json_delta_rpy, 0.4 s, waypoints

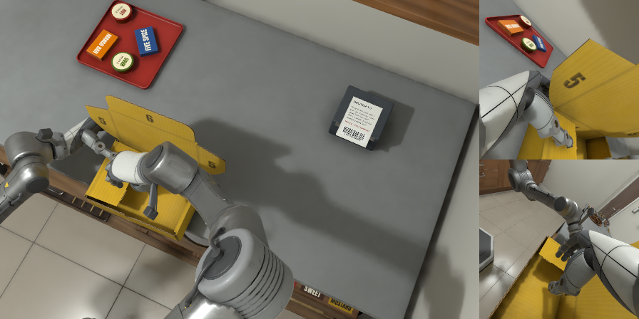R 575 -56 123, 2 0 -100, -3 100 -1, 56, tips 13 15 134, 25 87 135, 6 87 135, -11 87 131. L 682 33 71, 18 -96 -23, -92 -24 30, 104, tips 9 8 133, 24 -113 135, 6 -113 136, -11 -113 132. Base. Camera 326 -432 1253, 33 16 -93, 41 -91 -1

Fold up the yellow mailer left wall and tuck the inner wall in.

{"right": {"position": {"x": -8.8, "y": 81.6, "z": -3.7}, "rotation": {"roll": 0.5, "pitch": -1.5, "yaw": -0.1}, "grip": 0.53, "thumb": {"thumb_x": -0.1, "thumb_y": 0.6, "thumb_z": 0.0}, "index": {"index_x": 0.0, "index_y": 0.2, "index_z": 0.0}, "middle": {"middle_x": 0.0, "middle_y": 0.2, "middle_z": 0.0}, "ring": {"ring_x": 0.0, "ring_y": 0.1, "ring_z": 0.0}}, "left": {"position": {"x": 0.0, "y": 0.6, "z": -0.8}, "rotation": {"roll": -0.2, "pitch": -0.3, "yaw": 0.8}, "thumb": {"thumb_x": 0.1, "thumb_y": -0.7, "thumb_z": 0.4}, "index": {"index_x": 0.1, "index_y": -0.2, "index_z": -0.2}, "middle": {"middle_x": -0.3, "middle_y": -0.4, "middle_z": -0.8}, "ring": {"ring_x": 0.0, "ring_y": -0.1, "ring_z": 0.0}}, "base": {"forward": -0.5, "left": 0.0, "turn_left": 0.0}}
